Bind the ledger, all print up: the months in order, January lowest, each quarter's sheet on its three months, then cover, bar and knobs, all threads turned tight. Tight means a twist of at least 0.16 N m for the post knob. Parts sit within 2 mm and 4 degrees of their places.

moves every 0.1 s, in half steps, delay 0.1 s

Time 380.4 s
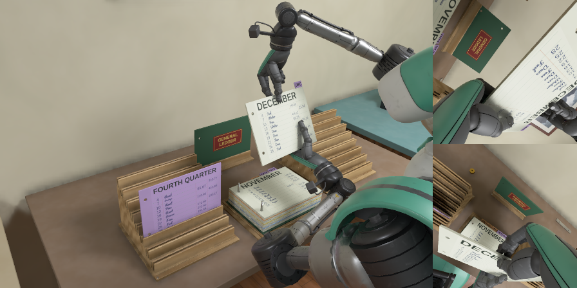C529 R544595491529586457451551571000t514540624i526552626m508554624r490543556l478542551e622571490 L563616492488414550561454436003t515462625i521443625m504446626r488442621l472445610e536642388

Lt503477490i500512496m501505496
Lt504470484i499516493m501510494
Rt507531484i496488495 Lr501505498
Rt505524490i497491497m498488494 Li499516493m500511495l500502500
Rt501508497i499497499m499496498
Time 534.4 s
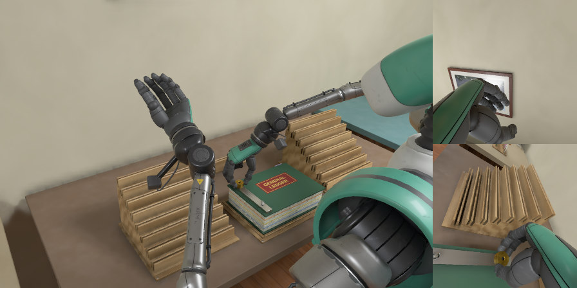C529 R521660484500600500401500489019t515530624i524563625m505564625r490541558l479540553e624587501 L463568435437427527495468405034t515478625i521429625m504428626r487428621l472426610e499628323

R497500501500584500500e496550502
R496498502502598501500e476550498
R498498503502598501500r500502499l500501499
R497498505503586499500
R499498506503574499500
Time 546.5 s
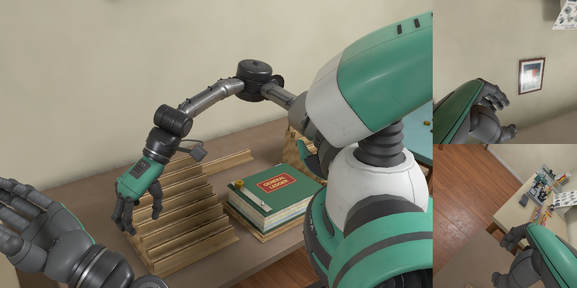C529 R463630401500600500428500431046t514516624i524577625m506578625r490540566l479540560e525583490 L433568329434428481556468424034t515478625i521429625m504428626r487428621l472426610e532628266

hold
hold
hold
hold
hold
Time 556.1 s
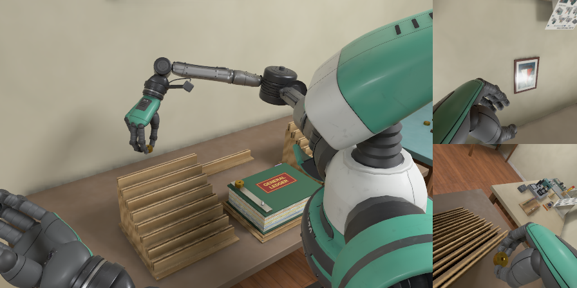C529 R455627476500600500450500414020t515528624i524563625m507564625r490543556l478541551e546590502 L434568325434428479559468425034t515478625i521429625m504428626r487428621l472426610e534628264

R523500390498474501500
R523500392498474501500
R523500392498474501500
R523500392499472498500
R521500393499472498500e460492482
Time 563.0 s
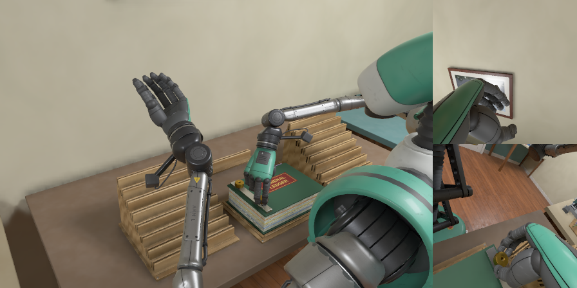C529 R536658462500600500466500406020t516528625i524563625m507563625r490543556l478541551e623599501 L462568437437428528495468405034t515478625i521429625m504428626r487428621l472426610e498628325

R501504498500472500500
R501502498500482500500
hold
hold
Rt500512497i499495499m499496499
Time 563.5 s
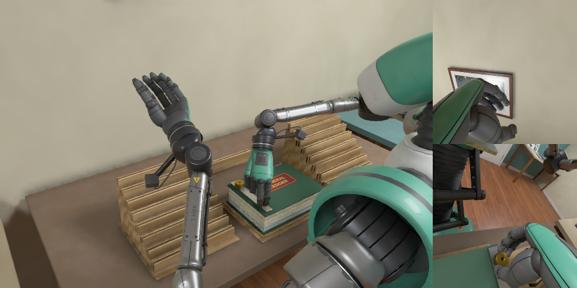C529 R536659462500600500482500402020t515528625i524563625m507563625r490543556l478541551e618600500 L462568437437428528495468405034t515478625i521429625m504428626r487428621l472426610e498628325

hold
R501502498
R501506498
hold
hold
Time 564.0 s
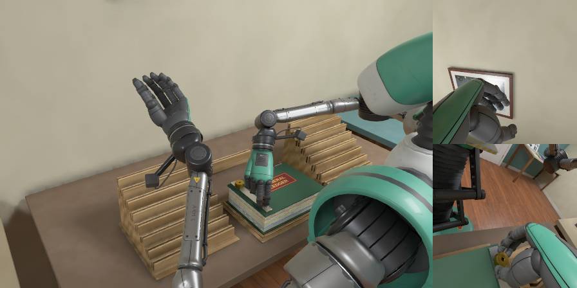C529 R537659462500600500482500402020t514528624i524563626m506564625r490543556l478541551e618601500 L462568437437428528495468405034t515478625i521429625m504428626r487428621l472426610e498628325

R502500501500514500500t502514496i499494498m500495498e512492502
R503500502500528500500t502517495i499492498m500494498
R503500502500546500500t502518494i499492497m500493497
R502500501500562500500t503517495
R502500501500580500500e555478508
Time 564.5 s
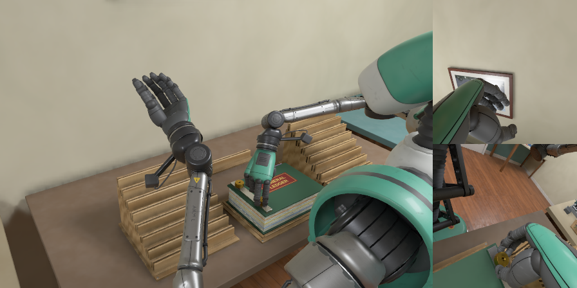C529 R537659462500600500459500409019t513529624i524562625m506564625r490543556l478541551e623599501 L462568437437428528495468405034t515478625i521429625m504428626r487428621l472426610e498628324

R502500501500590500500
R502500501500592500500
R502500501500586500500
R502500501502582501500e523502499
R502500501503584499500e512526500
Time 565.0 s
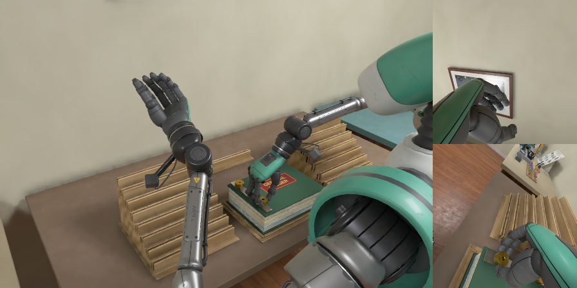C529 R537659462500600500408500461019t514529624i525563625m506564625r490543556l478541551e634594502 L462568437437428528495468405034t515478625i521429625m504428626r487428621l472426610e498628324

R502500501501590498500
R501500503502596501500
R501500503502606501500
R501500503503616499500e414524491
R501500503503620499500
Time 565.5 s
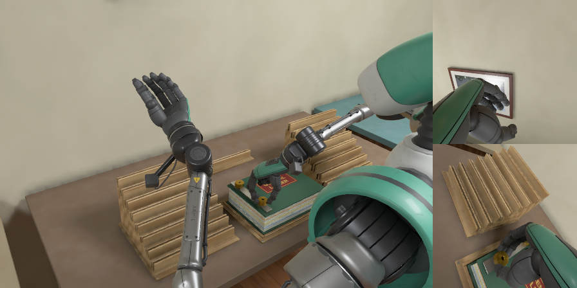C529 R537659462500600499410500544019t515530624i525564625m506564625r490543556l478541551e631600501 L462568437437428528495468405034t515478625i521429625m504428626r487428621l472426610e498628324

R501498503503620499500e386528471
R500498500501620498500e385510464
R502498501502618497500e385470459
R502498501502618497500e394438457
R501498503504612497500e411428455
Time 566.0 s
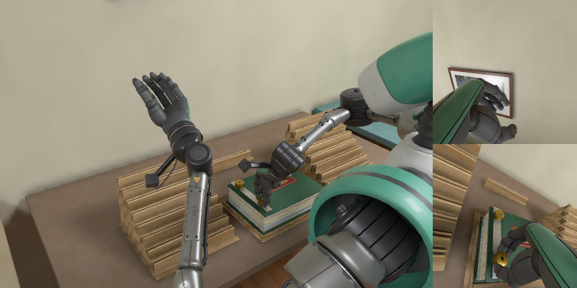C529 R537660462499600499484501599019t516529624i525564625m506563625r490543556l478541551e603602494 L462568437437428528495468405034t515478625i521429625m504428626r487428621l472426610e498628325

R501498503503580499500e445448467
R503498504501544498500e475470484
R503498502498524499500e487484490
R503498502498520499500e490486492
R503498502500518500500
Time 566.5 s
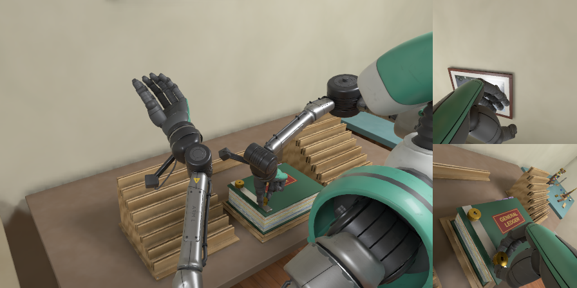C529 R537659462500600500545500589019t515529624i525563625m506563625r490543556l478541551e590591487 L462568437437428528495468405034t515478625i521429625m504428626r487428621l472426610e498628324

R503498502500518500500e492488493
R503498502500518500500e492484493
R503498502500518500500e494484494
R503498502498518499500e494488494
R503498502498518499500e494486494
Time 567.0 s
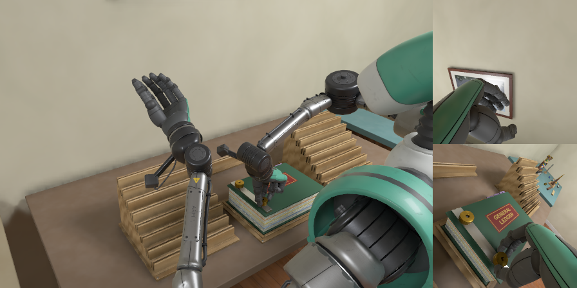C529 R537659462500600501558499581019t515528624i525563625m506563625r490543556l478541551e588588485 L462568437437428528495468405034t515478625i521429625m504428626r487428621l472426610e498628324

R503500495498516499500e486462483
R503502490497514498500e468390446
R503498502500516500500e470364426
R503496506501512503500t499515496i497489497e483414447
R503498506
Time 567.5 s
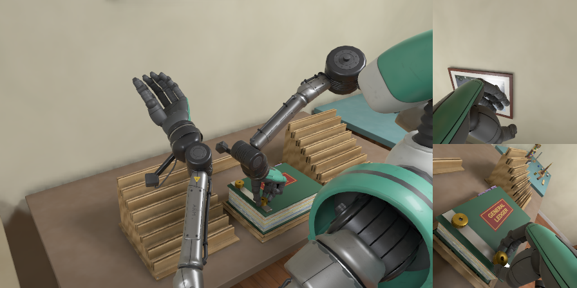C529 R537659462500600501571499571019t516528624i525563625m506562625r490543556l478541551e582570476 L462568437437428528495468405034t515478625i521429625m504428626r487428621l472426610e498628325

Rt501517495i498491497
hold
R501498503t501510498i499495499m500497499
R497498501500496500500t500502500i500501500m500501500
R496498500500488500500t500499500i500502500e502510508
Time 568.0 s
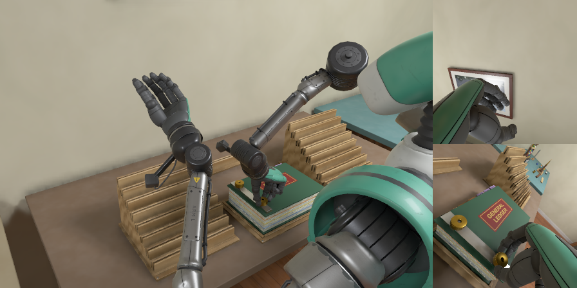C529 R537659462500600500571500570020t515527624i524562625m505562625r490543556l478541551e582567474 L462568437437428528495468405034t515478625i521429625m504428626r487428621l472426610e498628324

R496500500498476499500i500502500m500502500
R497500501498452499500t500498500i500502500m500502500e516514525
R499500502497420501500t500498500i500502500m500502500e535520544
R502500501499396502500t500495500i500507500m500507500r500499502l500499502e553526561
R503502499499386502500t500496500m501506500r500498506l500498505
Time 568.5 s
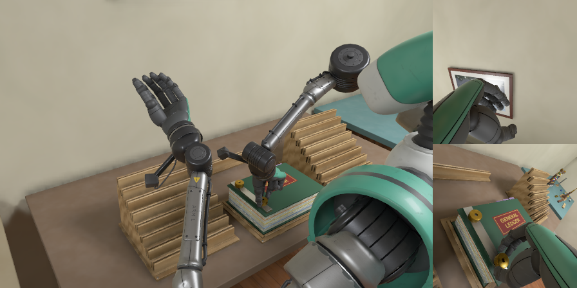C529 R536659462500600499535500594026t515525625i524566625m505566625r490543556l478541551e585570479 L462568437437428528495468405034t515478625i521429625m504428626r487428621l472426610e498628324

R500498500499386502500r500499505l500499504
R503500499500386500500r500499503
R503500499500386500500r500498504l500500502e586474539
R503500499497386501500
R504500497497386501500e613518549
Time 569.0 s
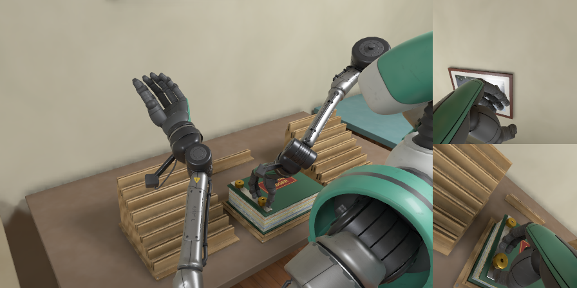C529 R536659462501600500439500579036t515521625i524572625m506572625r490540563l478540556e603568490 L462568437437428528495468405034t515478625i521429625m504428626r487428621l472426610e498628324

R504500500497384501500r500500502l501500502e616538546
R503502502497392501500
R503502502497410501500t500501500r500501501e548488504
R501498498497424501500r500501501l500500501
R501498498497432501500
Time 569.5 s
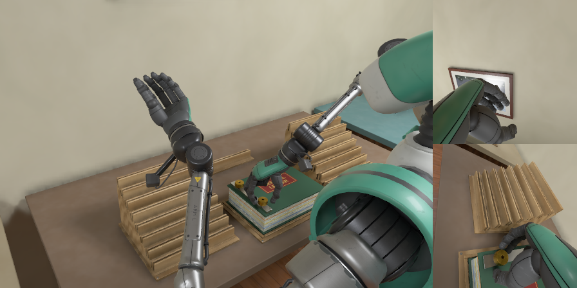C529 R537660462501600500400501507036t515521625i524572625m506572625r490540566l479540558e625570498 L463568437437427528495468405034t515478625i521429625m504428626r487428621l472426610e498628324

R499498502499444502500e482458479
R497496505498454503500l500499501e501498498
R497498501497460501500e521554523
R500498500497458501500
R502500501500458500500e526584528 Le501500498
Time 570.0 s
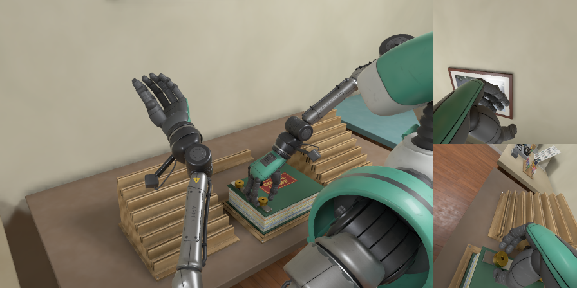C529 R536659462500600500410500456035t515522625i524572625m506572625r490540566l478539560e625567497 L462568437437428528495468405034t515478625i521429625m504428626r487428621l472426610e497628324

R500500500500444500500e515594522
R501500498500422500500e494602515
R503500499497404501500
R500500500497392501500
R497498501497386501500e411528483
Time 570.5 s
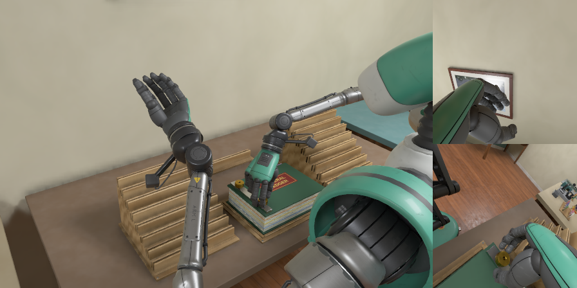C529 R537660462501600501446501416035t515522625i524572625m506572625r490540566l478539560e625590501 L462568437437428528495468405034t515478625i521429625m504428626r487428621l472426610e497628324

R498500499499384502500
R499498497500386500500e399506467
R499500497503386499500
R498500499503402499500e418496462
R497498501501442498500
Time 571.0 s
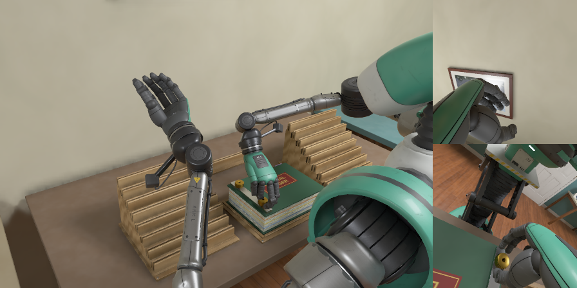C529 R537659462499600499551499414035t515522625i524572625m506572625r490540566l478539560e603595495 L462568437437428528495468405034t515478625i521429625m504428626r487428621l472426610e497628324

R499498502503480499500
hold
hold
R499500502t500505500i500495500m500496500
Rt500506500m500495500
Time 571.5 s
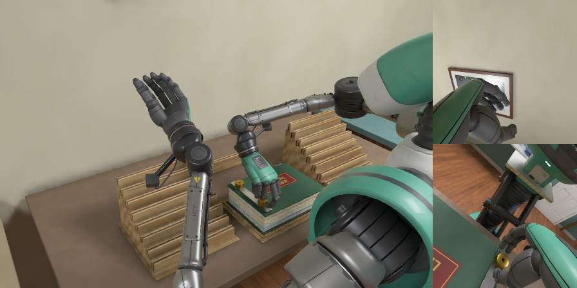C529 R537659462500600500564500423034t515522625i524572625m506572625r490540566l478539560e597594492 L462568437437428528495468405034t515478625i521429625m504428626r487428621l472426610e497628324

R499500502500502500500t500506500i500495500m500495500
R500500500500506500500t500505500i500495500m500495500
R500500500500512500500t500500499i500495500m500495500
R501500498500526500500i500495500m500500499
R501500498500560500500t500501500i499499500m500499500e546498523
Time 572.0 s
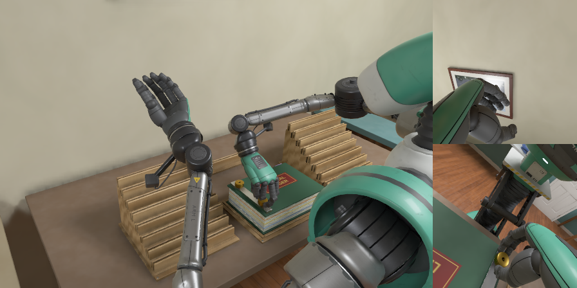C529 R537659462500600500559500419022t515527625i524564626m506566626r490540566l478539560e597595492 L462568437437428528495468405034t515478625i521429625m504428626r487428621l472426610e497628324

R502500501502594501500t501512497i499496498m500495498r500500499l501501499
R502500501502610501500t502521494i498492497m499491497r500500497l501500497e594492536
R502498501500616500500t504527491i498488496m499487495l501500497
R500498500500616500500r500500497l501500497e597478524
R500498500500614500500t504524492i498488496m500486495r500500497l501500497
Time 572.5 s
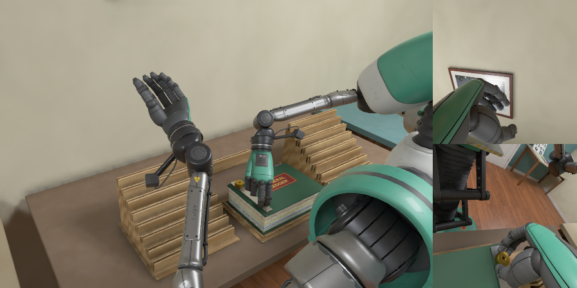C529 R537660462501600501487501401019t514530624i524563625m506565625r490540564l479539557e615593499 L462568437437427528495468405034t515478625i521429625m504428626r487428621l472426610e498628324

R500498500501602503500r500500497e565458506
R499498502501588503500r500500497l500500498e546446500
R499500502502578501500
R499500502500572500500m499486494r500500497l500501498
R501500503500568500500e511480497 Le500500500
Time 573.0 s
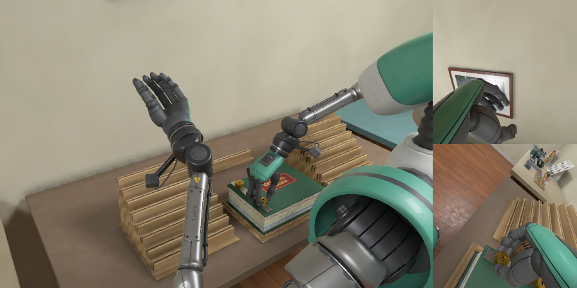C529 R537660462500600500413501450019t515530624i524563625m506565625r491540560l479539554e630583501 L462568436437427528495468405034t515478625i521429625m504428626r487428621l472426610e498628324

R499500502500564500500e516522504
R499500502503570499500t502524491m500487494r499501499l500501499e510550508
R499500502503586499500
R498498503502600501500
R498498503502608501500r500501499l500501499
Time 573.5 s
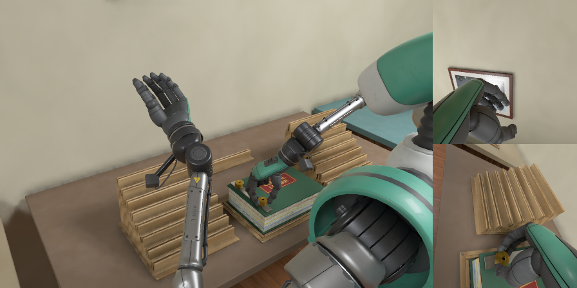C529 R537660462501600500401501514019t515530624i524563625m506565625r490541557l479541552e631587502 L462568437437428528495468405034t515478625i521429625m504428626r487428621l472426610e498628324

R496498503502614501500e408516488
R496498503502616501500
R498496503503616499500t501524491r500502499e389518468
R498496503501616498500
R499496502502616497500e400498454
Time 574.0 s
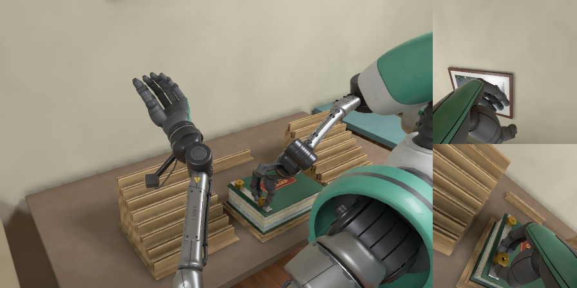C529 R536660462499600499459500591019t515529624i524562625m506564625r490542556l478542551e610593498 L462568437437428528495468405034t515478625i521429625m504428626r487428621l472426610e498628324

R499496502502616497500e406460448
R500496500504608497500e418438445
R502496501501584498500e450458463
R500496500501556498500
R500496500500542500500e483498486
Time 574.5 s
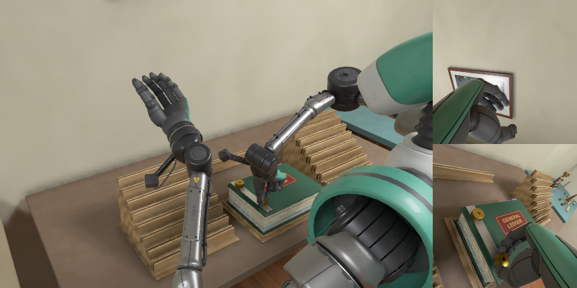C529 R536660462500600500544500590019t513530624i524562625m506565625r490543556l478542551e589586486 L462568437437428528495468405034t515478625i521429625m504428626r487428621l472426610e498628324

R500496500500538500500t504517495i498493498m500490496e488494489
R502496497498536499500e480464478
R501496498499534497500t505517495e472412455
R500496500500522500500m499490496e476420457
hold
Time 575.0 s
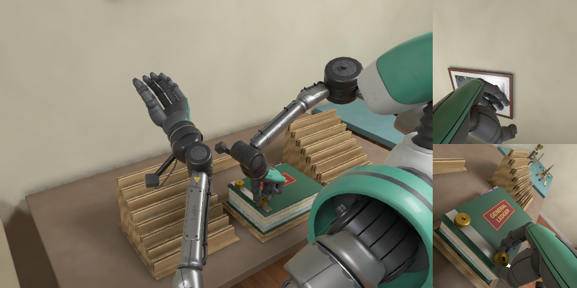C529 R536660462500600500570500571019t514530624i524563625m507565625r490543556l478542551e584579480 L462568437437428528495468405034t515478625i521429625m504428626r487428621l472426610e498628324

Rt503519494i499490497m499488495
Rt503518495i499491497m500489496
R500496500t502514496i499493498m500492497
R500496500500498500500t501504499i499498499m500498499
R500496500500494500500t500499500i499501500m500501500
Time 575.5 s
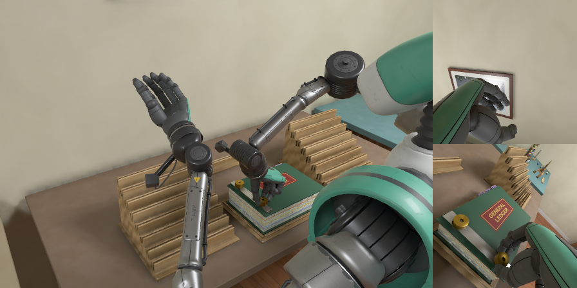C529 R536660462500600500571500570019t515529624i524563625m506565626r490543556l478542551e583574478 L462568437437428528495468405034t515478625i521429625m504428626r487428621l472426610e497628324

R500498500500480500500t500499500i499502500m500502500
R500498500500462500500t500499500i500502500m500502500
R502500501500430500500t500498500i500503500m500502500
R503500499500402500500t500494500i500507500m500505500r500499502l500499501e537494532
R503500499500388500500t500493500r500498504l500499504e556506552
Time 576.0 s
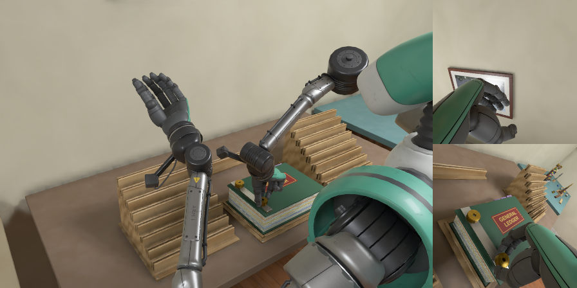C529 R536660462500600500540500592026t515526624i524567626m506568626r490543556l478542551e585572479 L462568437437428528495468405034t515478625i521429625m504428626r487428621l472426610e497628324

R503500499499386502500t500495500r500499503l500499503
R502500501499386502500t500499500r500499506l501499505
R504502500500386500500l500500503e581472536
R503500499500386500500r500500504l500500503
R503498499498386499500r500500502l500500502e606504543
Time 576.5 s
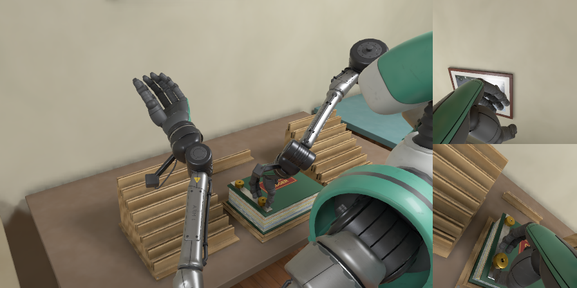C529 R536660462500600500452500588036t515521624i523572626m506572626r490541563l478540556e602569490 L462568437437428528495468405034t515478625i521429625m504428626r487428621l472426610e498628324

R503498499497386501500r500500502e618534547
R503500502497390501500
R503502502497404501500r500499501l500499501
R501498503497420501500
R500500500497430501500
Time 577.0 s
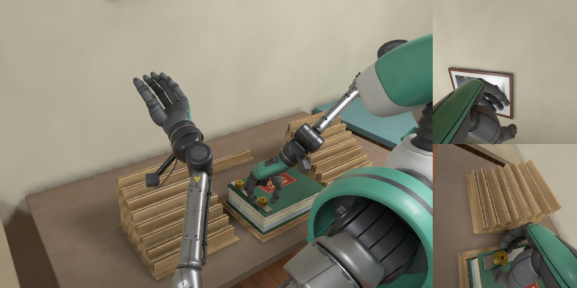C529 R537660462501600501400501504036t515522624i523572626m506572626r490540566l478539559e624571498 L462568437437427528495468405034t515478625i521429625m504428626r487428621l472426610e497628324

R500498500497440501500l501500501e479448477
R498498503499452502500
R498498503499460502500e508532514
R500502500497460501500
R502500501497458501500e531586531
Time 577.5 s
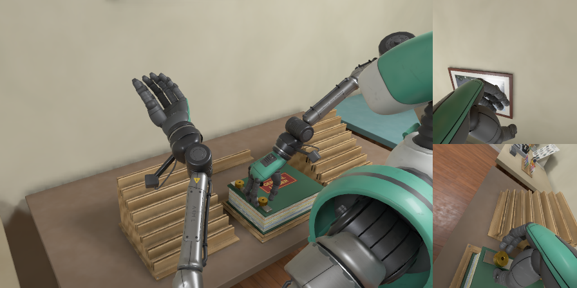C529 R537660462500600500409501458036t515522624i523572626m506572626r490540566l479539560e624565496 L462568436437428528495468405034t515478625i521429625m504428626r487428621l472426610e498628324

R500500500500452500500e521586523
R501500498500432500500e502598517
R500498500499410502500
R502500501497396501500
R500498500497390501500e420534488
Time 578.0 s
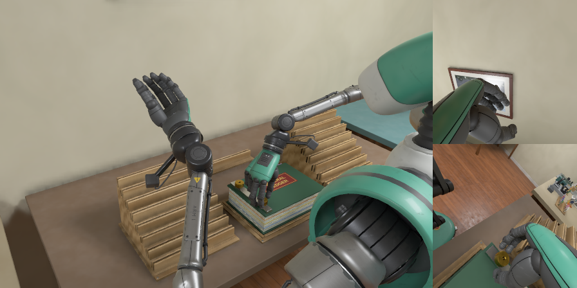C529 R537660462500600501440501420036t515522624i523572626m506572626r490540566l479539560e626588501 L462568437437428528495468405034t515478625i521429625m504428626r487428621l472426610e498628324

R498500499500386500500
R498500499500384500500e398510469
R498500499500384500500
R498500499500390500500e407498458
R499500502503426499500
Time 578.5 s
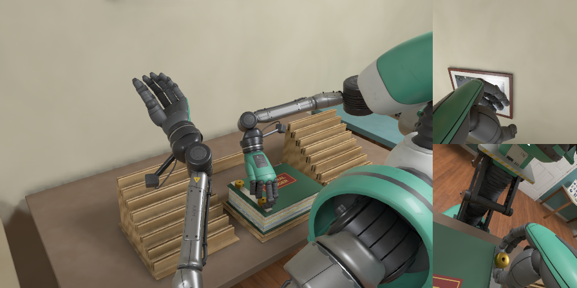C529 R537660462499600498544499410036t515522624i523572626m506572626r490540566l479539560e604594496 L462568437437428528495468405034t515478625i521429625m504428626r487428621l472426610e498628324

hold
R501500503503494499500
hold
hold
Rt500503500i500497500m500497500
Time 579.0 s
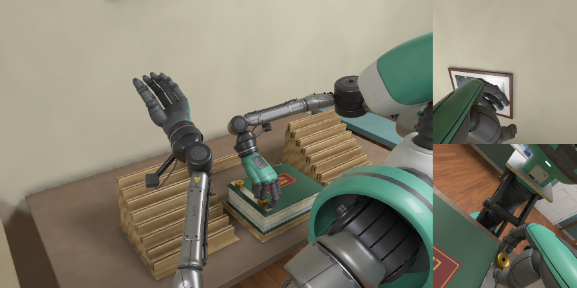C529 R537660462500600499563499423036t515522624i523572626m506572626r490540566l479539560e597594492 L462568437437428528495468405034t515478625i521429625m504428626r487428621l472426610e497628324

Rt500505500i500494500m500494500
R500500500502502501500t500505500
R500500500502504501500t500505500i500494500m500494500
R500498500500512500500t500505500i500494500m500494500
R500498500500526500500t500505500i500494500m500494500
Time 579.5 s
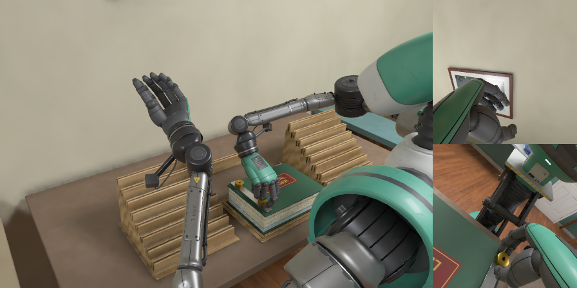C529 R537660462500600500562500421023t515527625i523565626m506566626r490540566l479539560e597593492 L462568437437428528495468405034t515478625i521429625m504428626r487428621l472426610e497628324

R500500500500560500500t500502500i500499500m500498499
R502500501500594500500t501511497i499495498m500494497r500500499l500500499e575496535
R502500501500612500500t503521493i498490496m500490495r500500497l500500497
R502500501500616500500t504526490i498487495m500486494e599484532
R500498500500616500500r500500497l501500497
